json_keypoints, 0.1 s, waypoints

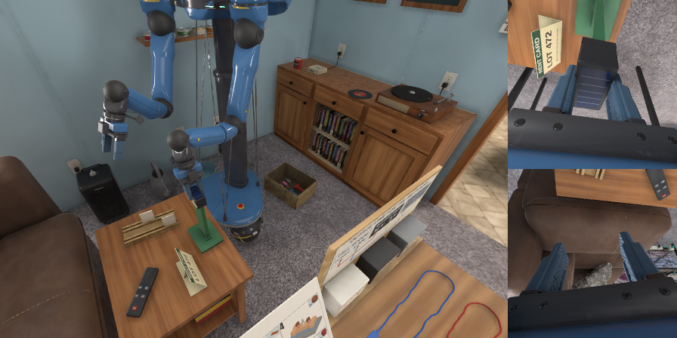R 588 -99 422, 42 -8 -91, 18 98 0, 68. L 523 204 279, 12 23 -97, -89 46 0, 39. Base. Camera 1008 685 959, -69 -33 -65, -44 90 0
{"right": {"points": [538.4, -90.3, 530.9, 580.7, -142.6, 422.2, 596.1, -56.2, 422.1]}, "left": {"points": [508.7, 175.9, 395.1, 496.6, 217.1, 279.2, 549.3, 190.0, 279.2]}, "base": [0.0, 0.0, 0.000]}

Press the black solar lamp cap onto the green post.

{"right": {"points": [539.6, -89.6, 530.7, 581.3, -142.4, 422.1, 597.6, -56.2, 421.9]}, "left": {"points": [509.0, 176.4, 385.1, 502.6, 214.5, 269.2, 543.5, 193.1, 269.1]}, "base": [0.1, 0.3, 0.000]}
